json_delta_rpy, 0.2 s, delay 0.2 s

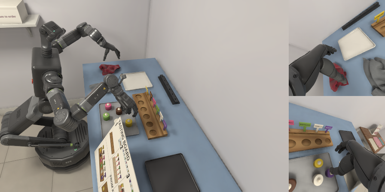R 445 -558 978, 1 0 -100, 62 -79 0, 62, tips 15 8 124, 24 85 125, 6 85 125, -10 40 66, -21 40 59. L 502 -11 1023, 0 0 -100, -100 0 0, 96, tips 15 12 123, 21 -106 124, 4 -106 125, -13 -107 122, -28 -104 102. Base. Camera 174 -1270 1770, 34 67 -66, 91 -40 7

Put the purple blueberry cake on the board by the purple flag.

{"right": {"position": {"x": 0.5, "y": 0.1, "z": -0.2}, "rotation": {"roll": 0.0, "pitch": -0.1, "yaw": 0.0}, "grip": 0.65}, "left": {"position": {"x": 0.5, "y": 0.1, "z": -0.3}}, "base": {"forward": -5.4, "left": -1.8, "turn_left": 0.0}}
